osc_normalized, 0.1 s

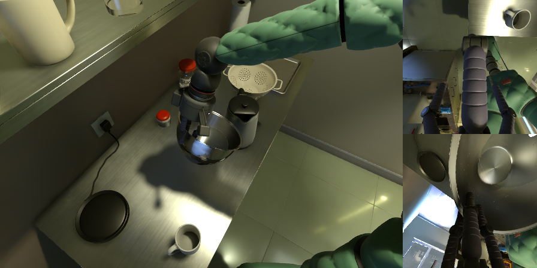R 527 -422 310, 25 24 -94, -68 -65 -35, 22. L 568 35 394, 0 0 -100, 0 -100 0, 102. Camera 476 -74 822, 2 -58 -82, -100 -4 1

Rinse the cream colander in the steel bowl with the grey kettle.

[-0.035, -0.044, 0.017, 0.017, -0.024, -0.020, 0.99, 0.000, 0.000, 0.000, 0.000, 0.000, 0.000, -1.00]
